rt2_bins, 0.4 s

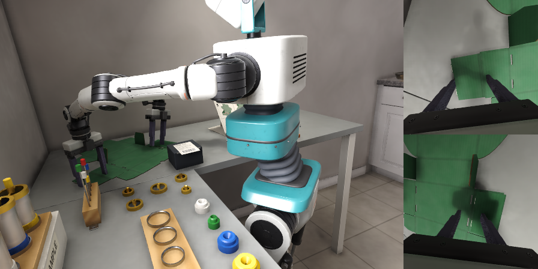R 613 -73 27, 2 26 -97, -3 -97 -26, 59. L 624 288 14, 0 -2 -100, -3 -100 2, 94. Base. Camera -226 771 441, 53 -79 -32, -84 -53 -9

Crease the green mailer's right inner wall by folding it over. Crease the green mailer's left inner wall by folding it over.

0 128 128 128 128 128 128 136 128 125 139 149 127 127 70 128 128 128
